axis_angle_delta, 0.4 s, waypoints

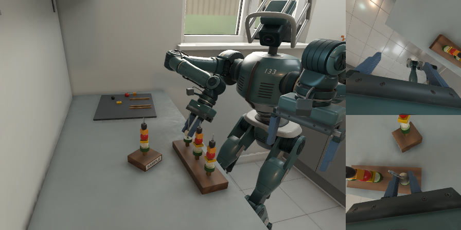R 491 -10 91, 60 -1 -80, -3 -100 -1, 26. L 512 381 232, 0 0 -100, 0 -100 0, 110. Base. Camera 989 547 508, -55 -72 -42, -80 59 3

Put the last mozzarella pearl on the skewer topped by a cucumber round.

right position: 0.0 0.0 -1.1; gripper: 4.2
left position: 0.0 0.0 0.1
base: 0.0 0.0 0.0
